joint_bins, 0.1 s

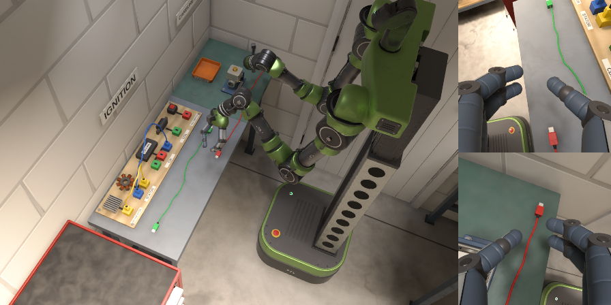R joints -6 3 118 -26 -83 141, 521 -323 137, 3 -72 -69, -92 -29 27, 28, tips 0 -23 145, 12 22 147, -12 23 147. L joints -19 9 118 -35 -95 149, 519 238 183, -1 73 -69, 93 -24 -26, 28, tips 0 23 146, 12 -22 146, -12 -22 147. Torso joints 638. Base. Camera 154 1142 1631, 16 -52 -84, -92 -38 6

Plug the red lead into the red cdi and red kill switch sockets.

128 128 128 128 128 128 58 128 128 128 128 128 128 128 128 128 128 128 128 128 128 128 57 128 128 128 128 128 128 128 128 128 128 127 113 128
